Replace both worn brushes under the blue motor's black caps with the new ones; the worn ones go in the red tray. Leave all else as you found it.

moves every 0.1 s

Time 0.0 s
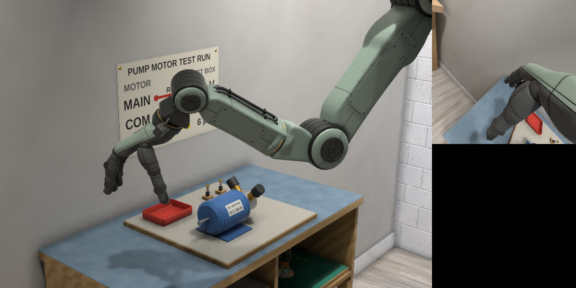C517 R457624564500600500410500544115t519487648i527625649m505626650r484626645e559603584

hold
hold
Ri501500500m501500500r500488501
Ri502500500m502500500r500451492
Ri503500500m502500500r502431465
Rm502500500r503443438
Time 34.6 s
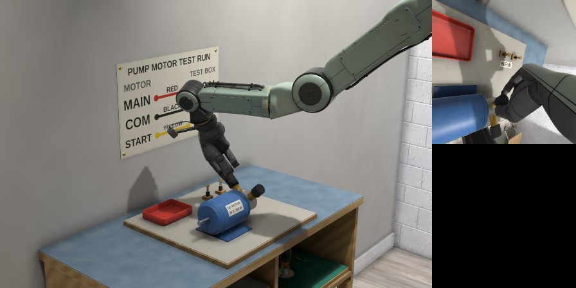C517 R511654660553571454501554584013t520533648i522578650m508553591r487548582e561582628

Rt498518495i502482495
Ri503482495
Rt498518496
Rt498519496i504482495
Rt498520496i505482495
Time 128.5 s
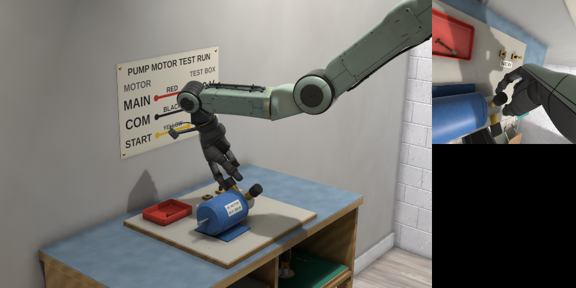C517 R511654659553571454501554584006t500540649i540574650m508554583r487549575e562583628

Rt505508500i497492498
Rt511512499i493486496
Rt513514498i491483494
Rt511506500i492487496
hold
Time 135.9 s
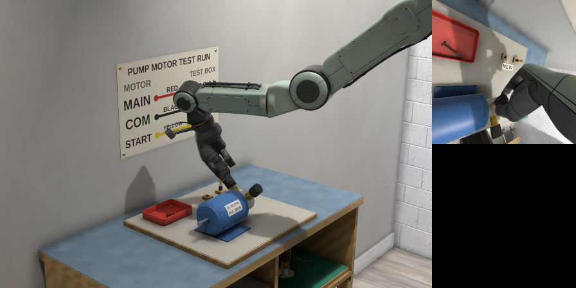C517 R508654660555571456497554584012t519534649i521576650m508553577r487550569e560580628

hold
Rm500501499r500501499
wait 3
Rt501508498i501492498m500500502r500500501
Rt500496500i500504500m500500503r500499502
Rt498495500i502504500m500500503r500499503
Rt492498500i508502500m500500503r500499503
Rt486503500i514497500r500500503
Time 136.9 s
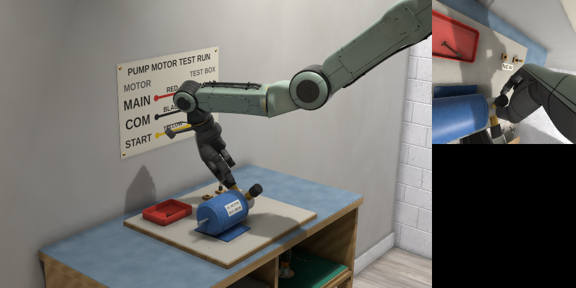C517 R508654660555571456497554584018t514530649i526580650m508554580r487550571e560580628

Rt483508500i515493500m500500502r500500502
Rt489509500i510491500m500500502r500500502
Rt499511500i501490499
Rt509514499i494486497m500500502
Rt513515498i492485495r500500501
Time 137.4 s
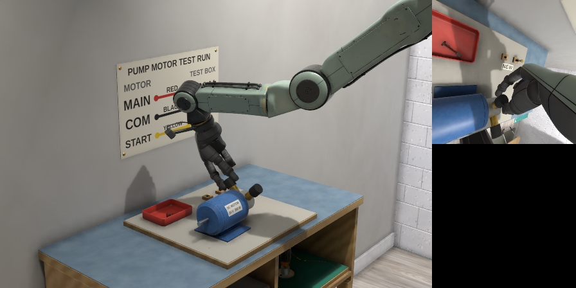C517 R508654660555571456498554584000t503542649i537568650m508554583r487550573e560580628

Rt514509499i494489496
Ri494489496
Rt514509499i493489496
Rt515509498i492489495
Rt517510497i492489494
Rt519511497i493489495m500500501
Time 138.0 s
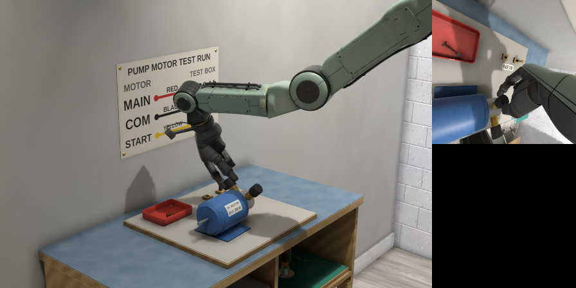C517 R508654660555571456497555584003t503541648i532571650m508554583r487550574e560581628

Rt519512497i493488495
Rt519513497r500500501
Ri497486495
Rt513510497i499488496
Rt510500500i499497499
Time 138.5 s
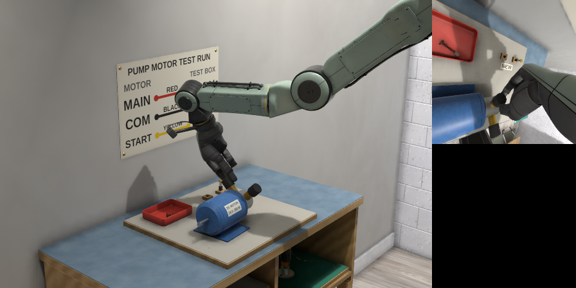C517 R509654660555571456497555584005t511540647i522573650m508554584r487550575e560581628

Rt508491501i499506500
Rt508490502i500507501
hold
Ri500503500
hold
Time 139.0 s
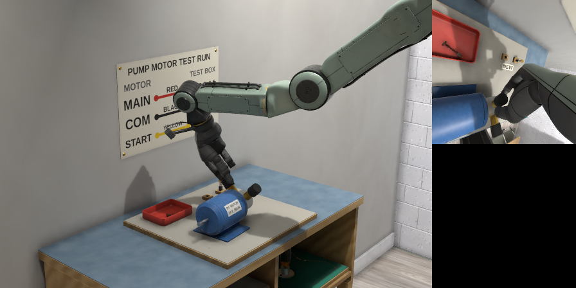C517 R508654659555571456497554584019t519530649i521580651m508554584r487550575e560580628

Ri500501500
Rt500501500m500499501r500500501
Ri499501500m500500503r500498504
Rr500498505
R498496502m500500503
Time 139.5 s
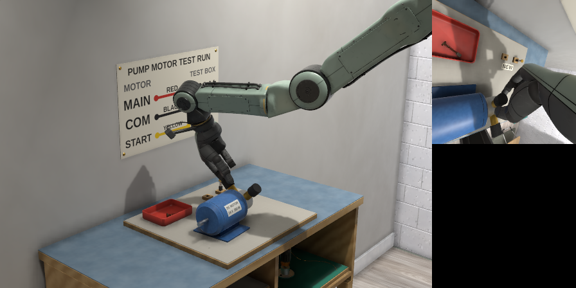C517 R508654660555571456498554584019t519530649i520582650m508554587r487548579e560580628

R488480510t500496500i499504500
R481467517502500500500
R485471512506502502500m500499501
R496483503509504504500m500499501
R502487498510504506500
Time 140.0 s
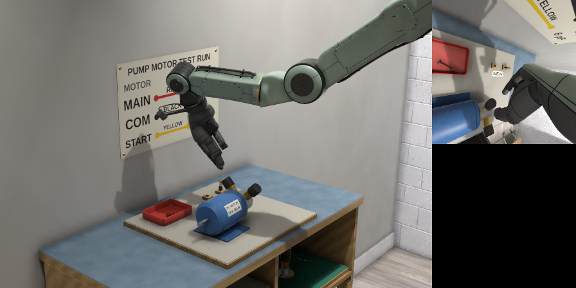C517 R502642665550577461499546589024t519526649i520586650m508553589r487548580e557577629

R503487497511504506500
R503488498512504507500
R503488498513504509500
R504488497513503510500
R506485496514504512500
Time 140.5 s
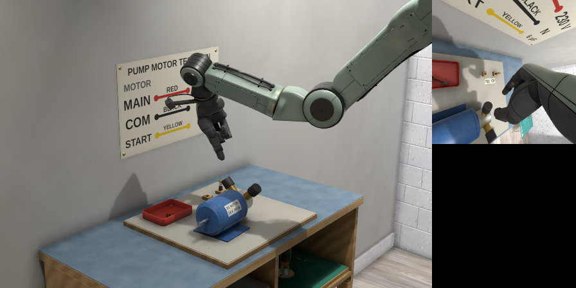C517 R503635664532592478499524597024t519526649i520586650m508553589r487548580e567590621

R508481494515506513500
R510478492515508514500
R511475492514511516500
R512472492514513517500
R512472492513514518500
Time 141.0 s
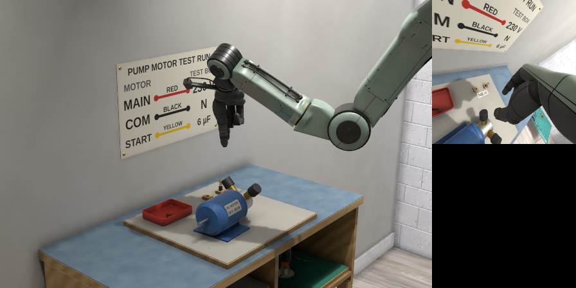C517 R507623662504600499512501599024t519526649i520586650m508553589r487548580e581601612

R511473491511514518500
R511473491510514518500
R510473492509514518500
R510474492508515519500
R510475492507515519500
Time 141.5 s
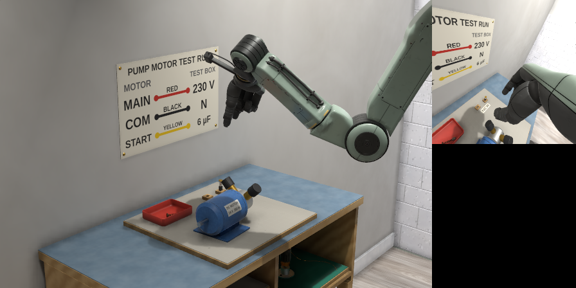C517 R511608659471594520540493591024t519526649i520586650m508553589r487548580e589606606

R509476492506515519500
R509476493506514519500
R508477493506514521500
R507479494506512521500
R505487496504507513500
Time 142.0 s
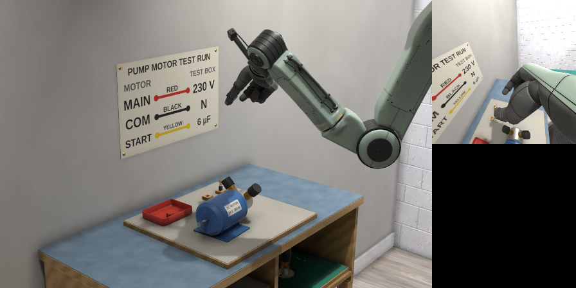C517 R515593655444572541564505577024t519526649i520586650m508553589r487548580e594608601

R502495499501503505500
hold
hold
hold
hold
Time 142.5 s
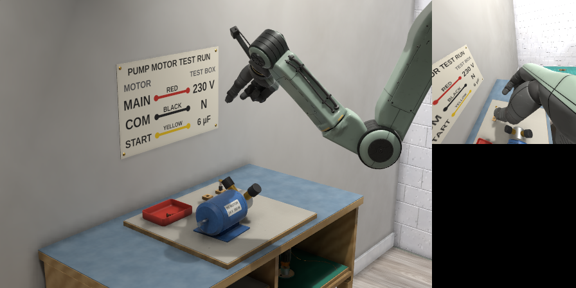C517 R515592655443571542565507576024t519526649i520586650m508553589r487548580e595608601

Rt500499500i500501500m500500501
Rt500492501i501510502m499502509
Rt500479502i502523502m498511535
Rt500468499i505530499m497544554
Rt501470497i509526497m500566545
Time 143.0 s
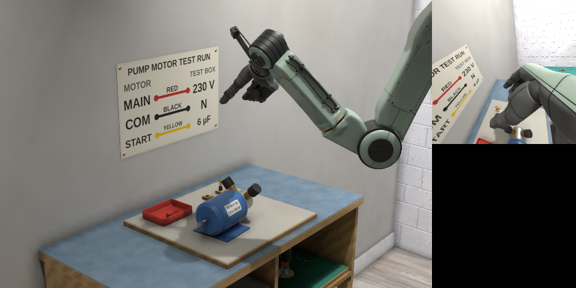C517 R515592655444571542565507576078t519500650i524614651m506580640r487548580e595608601

Ri508516497m502551521
Rt500492498m503529503
Rm501513500
Ri501500500
Rm500503500 B499500500
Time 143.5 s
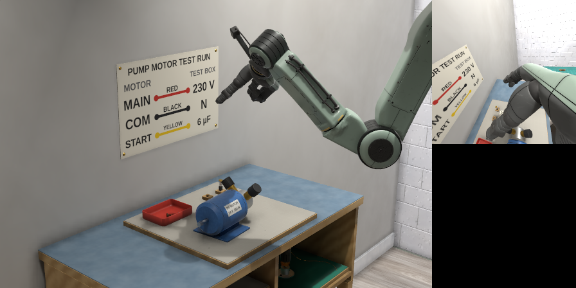C517 R515592655444571542565507576115t519487647i530625649m508625650r487548580e595608601

B490500500
B476500500
R503498498 B463500500
B457500501
B457500501
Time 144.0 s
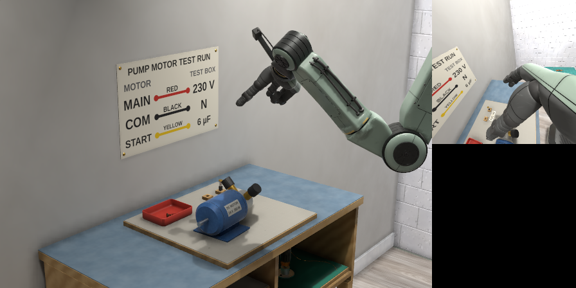C517 R530592648443571542565507576115t519487647i531625649m508625650r487548580e607608595

B464500500
B477500500
hold
hold
hold
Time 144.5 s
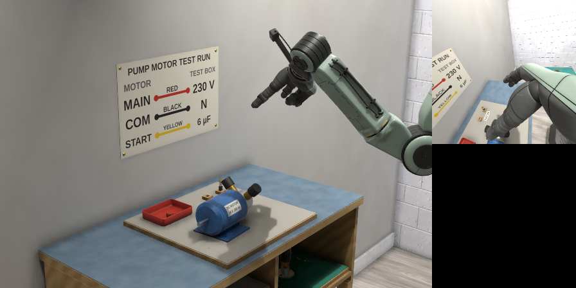C517 R537593644443571542565507576115t519487647i531625649m508626650r487548580e617608590

hold
hold
hold
hold
hold
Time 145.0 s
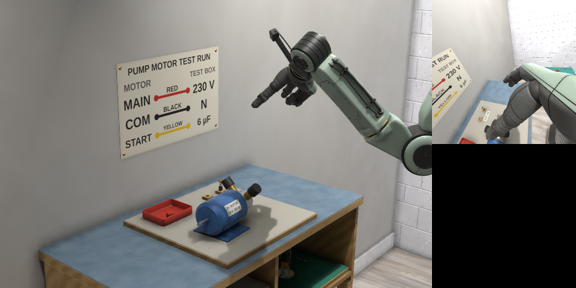C517 R537592644443571542565507576115t519487647i531625649m508626650r487548580e617608590

hold
hold
hold
R501503500e500503500
R500509500e500508500
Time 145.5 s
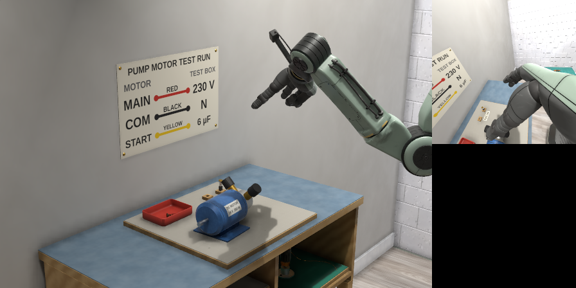C517 R537593644443571542565507576115t519487647i531625649m508626650r487548580e617609590

R499514500e500514500
R499519500e500518500
R500523500e502521500
R501525500e503522500
R501522500e501521500
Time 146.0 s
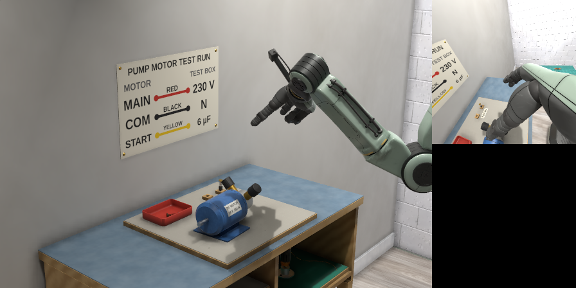C517 R537605644443571542565507576115t519487647i531625649m508626650r487548580e618619590

R500521500e501521500
R500520500e499520500
R500520500e499520500
R500520500e500520500
R500519500e499520500
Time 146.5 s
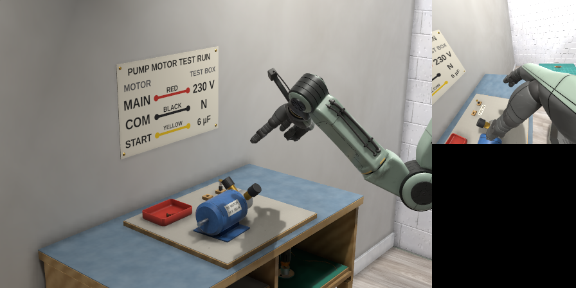C517 R537617644443571542565507576115t519487647i531625649m508626650r487548580e618630590

R500521500e500521500
R500521500e500521500
R500520500e500520500
R500518500e499519500
R500519500e499520500
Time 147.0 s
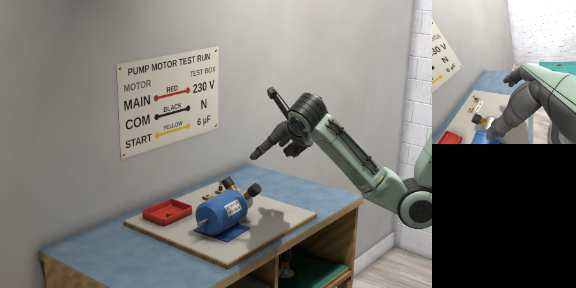C517 R537628644443571542565507576115t519487647i531625649m508626650r487548580e618641590

R500521500e500521500
R500520500e500521500
R500518500e499520500
R500513500e496519500
R500508500e497512500
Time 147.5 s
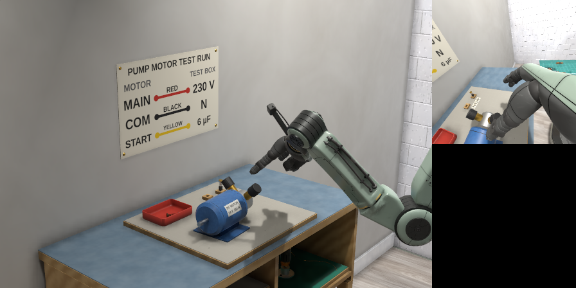C517 R537637644443571542565507576115t519487647i531625649m508626650r487548580e617652590

hold
hold
hold
hold
hold
R501509487t500508501i500496500m500497500
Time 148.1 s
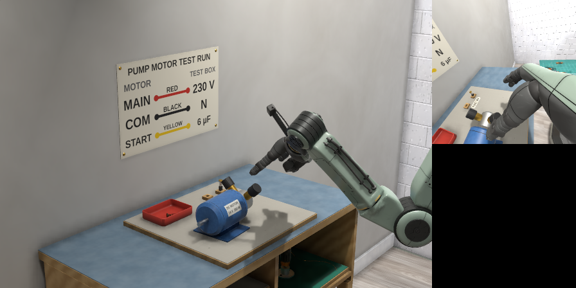C517 R537638644443571542565507576115t519487647i531625649m508625650r487548580e617653590

R500518476t500511501i500492500m500493500
R495521484t500513501i500490500m500491500
R490518500t500511500i500491500m500490500
R492511506t500511500i500490500m500490500
R497504503t500511500i500490500m500489500
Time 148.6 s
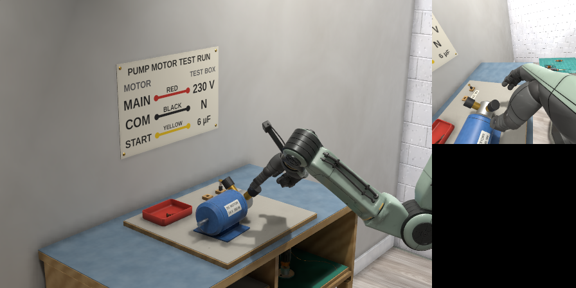C517 R534646640444571542565506576084t519507648i531608650m508610650r487548580e620654588

R500500500500499500500t500511500i500490500m500489500
Rt500511500i500490500m500489500
Rt500511500i500489500m500490500
Rt500509500i500489500m500490500
Rt500507500i500490500m500489500
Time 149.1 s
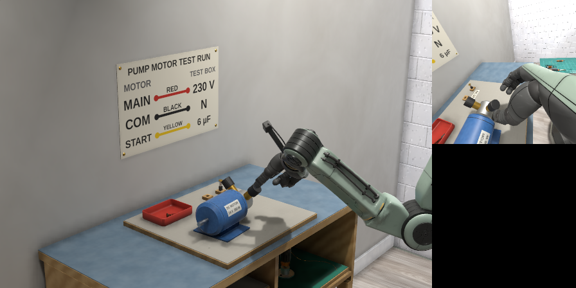C517 R534646639443571542564506576050t519523649i531591650m508593650r487548580e620655588

R498503502t500501500i500496500m500495500
R493508505t500502500i500497500m500495500
R489512508t500499500i500499500m500499500
R489513509t500506499i500497500m500497499r500500498
R491512507t500501500i500499500m500499500r500501500
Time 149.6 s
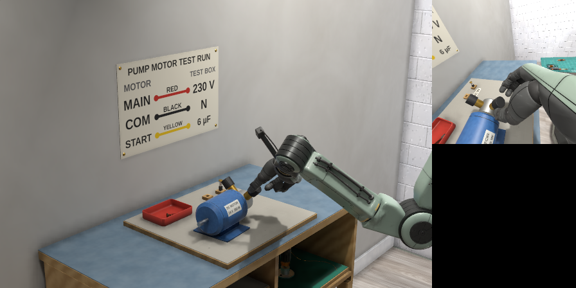C517 R530651643443571542564506576040t519527648i530586650m508587649r487548579e619654589

R492509505t500504500i500498500m500498500r500500499
R495506503t500499500i500501500m500500501r500500501
Rt500499500i500501500
R500500501
hold
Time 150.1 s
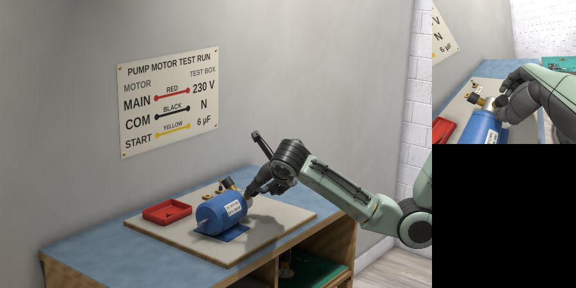C517 R528654644443571542564506576041t519527648i531586650m508586650r487549580e619654590

hold
Rt500503500i500497500m500496499
Rt500504500i500496500m500494499
Ri500496500m500495500
Rt500503500i500496500m500496500
Rt500503500i500496500m500496500
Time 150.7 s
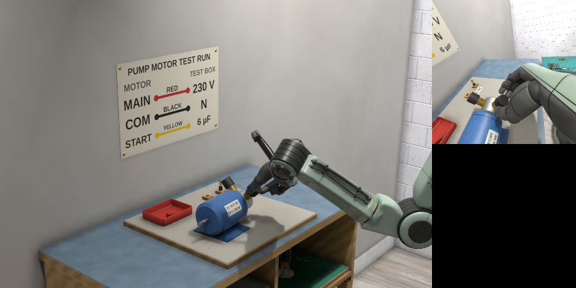C517 R528653644443571542564506576032t520530648i530582650m508581650r487549580e619654590

Rt500503500i500496500m500495500
Rt500503500i500496500m500496500
Rt500503500i500496500m500496500
Rt500499500i500496500m500499500
Ri500496500m500501500
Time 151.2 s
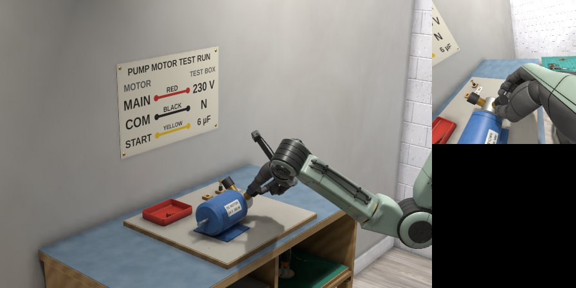C517 R528653644443571542564506576024t520532649i531575650m508576650r487549580e619654590

Rt500505499i500498499m500497499
Rt501516496i499494498m500492497r500500497
Rt501517496i499494498r500500496
Rt501518496i499492498m500492497
R500500500503497498500t501518495i499492497m500491496r500500497
R500500500508491494500t501519494i498490497m499490496r500500497
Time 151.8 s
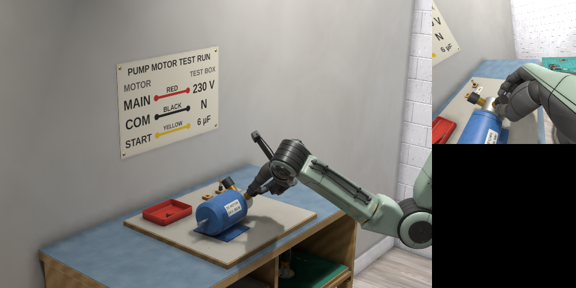C517 R528654644443571542563504578020t520535648i531574650m508574649r487549575e619654590

R500500501510487492500t501520494r500500497
R500500501511486492500t500522493i498489497m499489496r500501497
R500500501512485492500t499525492i498487496m500489496r500501497
R500500501512485492500t498526491i498486495m500489495r500501497
R499499501512485492500t496527491r500501497
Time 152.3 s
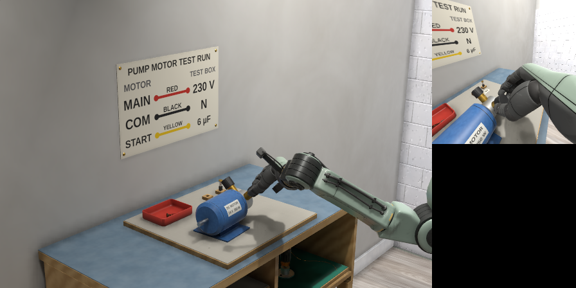C517 R528654644443571542540479589019t525535648i530575650m507571649r487550570e630657589

R499499501512485491500m501491496
R499499501512486491500t494526491r500501498
R499499500512486492500
R499499500509488494500
R500500501i498488496m500488495r500501500
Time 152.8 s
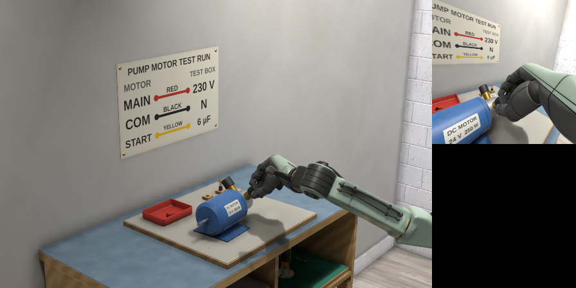C517 R528653644443571542512456589019t519536648i530573649m508574650r487551567e640659589

hold
R501500501501500500500
hold
hold
R500500502509488493500t500523492i499491497m499489495
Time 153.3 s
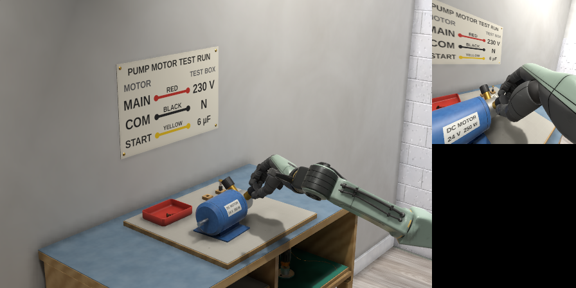C517 R528653644443571543510455589019t519535648i530573649m508574650r487552568e641659589

R500500502518476486500t500520494i499492498m499490496
R501500502519475485500t501519494i499494498m499491496
R501500502517478487500t501518495
R500501502516480489500t500517495i499495498m500492497
R500501502514483490500
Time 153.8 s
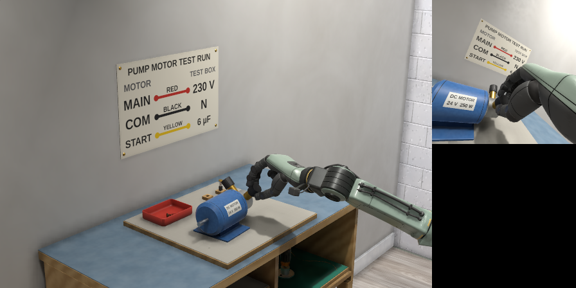C517 R527653644444571542467434568020t519535648i531573649m507574649r487552568e655660588

R501500502511485492500t499516496m500493498
R500500502510486493500
R500500502510487493500
R500500502510488492500i499495499
R500500502510488492500t500516496
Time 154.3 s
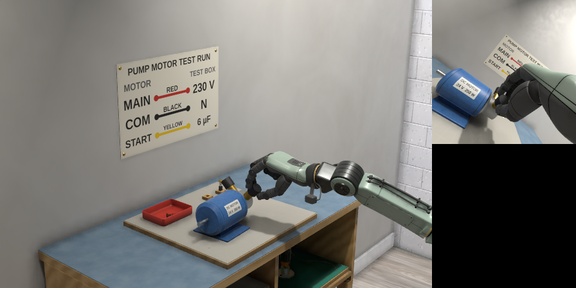C517 R528653644444571542439430537020t519534649i531573649m508574650r487552568e658660586

R500500502510488493500m500493497
R500500502509488494500
R500500502509488493500
R500500502509488493500
R499500502510487492500
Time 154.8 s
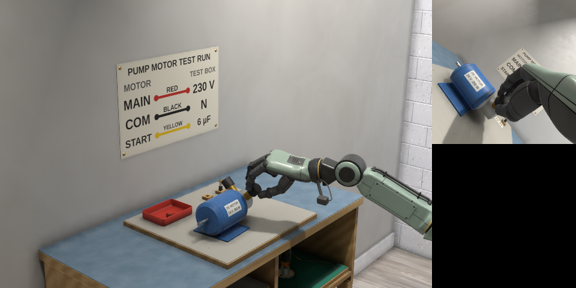C517 R528653644443571542425434510020t520535649i531574650m508574650r487552568e657660586

R499500502511486492500
R499500502511486492500
R499500502511486491500
R499499501513483490500
R499499501515479488500
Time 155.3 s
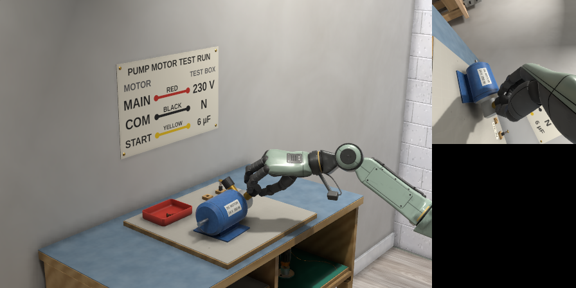C517 R528653644443570543418449474020t520535649i531573650m508574650r487552568e652660589

R499500502516479488500
R499499501510487492500
R499499501
R499499501500499499500
hold
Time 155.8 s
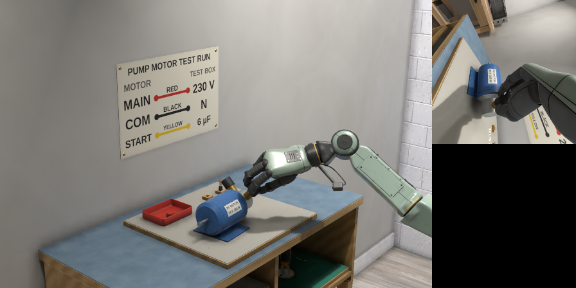C517 R528653644443571542420465451020t520535649i531574650m508574650r487552568e645659593

hold
Rt499511497i499496499m500495498
Rt500504499i500499499m500498499
Rt500499500i500501500m500501500
hold
R499500501t499500500i500501500m500501500
Rt499500500i500501500m500501500
Rt499498500i500503500m500503500
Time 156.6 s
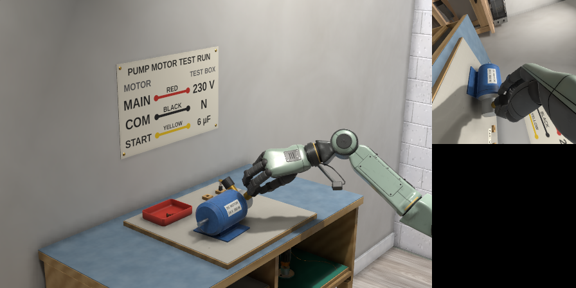C517 R528653644443571542420465451025t520532649i532576650m508576650r487552568e645659593

Rt500494500i499508500m500507500r500499503
Rt500494499r500499506
Rt500498500i500504500m500504500r500499506
R502498498t500501500r500499506
R509489493r500498505
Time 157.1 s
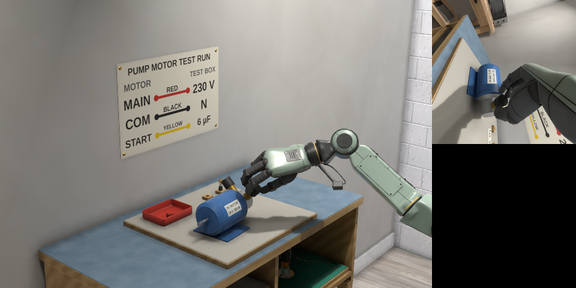C517 R528653644443571542420465451036t520528649i531583650m508583650r487550575e645659593

R515481488r500498505
R512485491
hold
hold
hold
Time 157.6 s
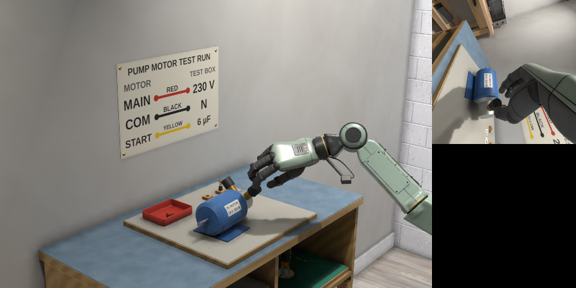C517 R532648641443571542420465451036t520528649i531583650m508583650r487548580e647660592

hold
Rt500496501i499506502m500496497
Rt499484502i496520503m499480484
Rt499470501i492532500m499472464
Rt500466498i493532497m500476454
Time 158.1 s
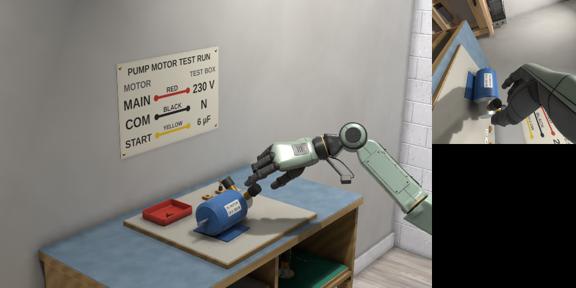C517 R532648641443571542420465451059t519505651i525611652m507557621r487548580e647660592

Rt501475497i493521496m501492464
Rm501498482
Rt500495499m500499493
Rm500500494
R500500500500501500500t500505501i499494501m500501496
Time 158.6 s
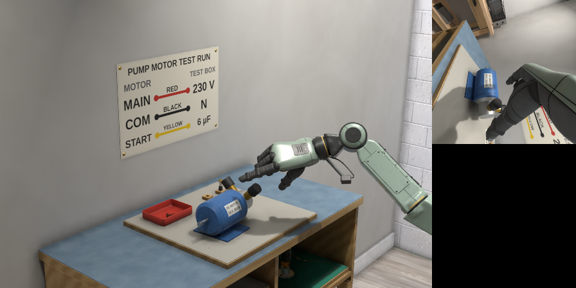C517 R532648641443571542420465451083t520487647i520625648m508552591r487548580e647660592

R500500500494508505500t500510501i499491501
R500499501486518511500t500512501i500489501
R501499501483521513500t500510501i500490501
R501500499485519512500i500490500
R500501500487518511500t500503498i500490500
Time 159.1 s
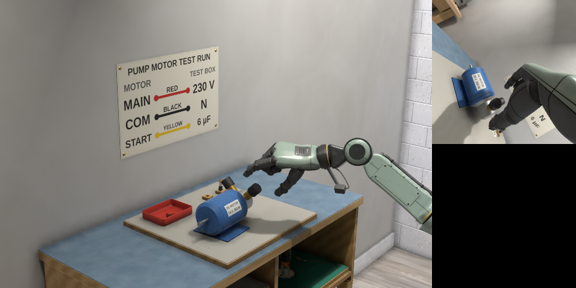C517 R532648641444571542419442489058t520502650i520607650m508553590r487548580e656660586

R500500500488516510500t500502498i500490500
R500500500490513509500t500506499i500490500
R500500500491513508500t500509500i500489500
R500500500490513508500t500510500i500489500
R500500500490512508500t500511500i500490500
